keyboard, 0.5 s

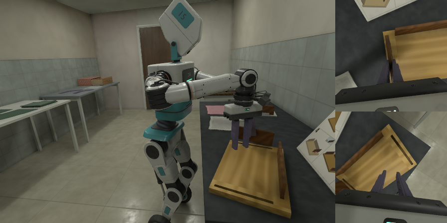R 263 342 606, 0 100 0, -97 0 -24, 36. L 430 406 839, 18 98 -10, -49 0 -87, 10. Base. Camera 1321, -2 30 95, 100 5 0

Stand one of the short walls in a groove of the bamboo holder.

L> d1 f20 s1 x10
